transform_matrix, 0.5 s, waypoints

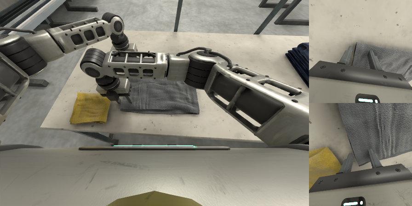R 332 135 824, 0 -13 -99, -6 -99 13, 46. L 537 126 824, -1 -13 -99, -5 -99 13, 46. Base. Head 0 62. Camera 104 0 1231, 47 0 -88, 0 -100 0
right matrix: 0.998 -0.058 -0.003 0.332 -0.058 -0.990 -0.126 0.135 0.005 0.126 -0.992 0.824; gripper: 0.046
left matrix: 0.999 -0.053 -0.012 0.537 -0.054 -0.990 -0.128 0.126 -0.005 0.128 -0.992 0.824; gripper: 0.046
base: 0.000 0.000 0.000
head: -0.001 1.082

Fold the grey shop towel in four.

right matrix: 0.998 -0.057 -0.011 0.332 -0.058 -0.991 -0.117 0.134 -0.004 0.118 -0.993 0.818
left matrix: 0.998 -0.054 -0.011 0.537 -0.055 -0.991 -0.119 0.125 -0.005 0.119 -0.993 0.820
head: -0.006 1.080
